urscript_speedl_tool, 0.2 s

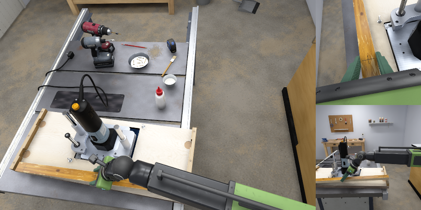R -346 879 250, -64 76 11, 17 0 99, 41. Camera 955, -9 83 55, 99 11 0

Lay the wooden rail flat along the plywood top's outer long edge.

speedl(in_tool([0.023, 0.002, 0.035, -0.01, -0.07, 0.06]), a=5)
rq_move(253)
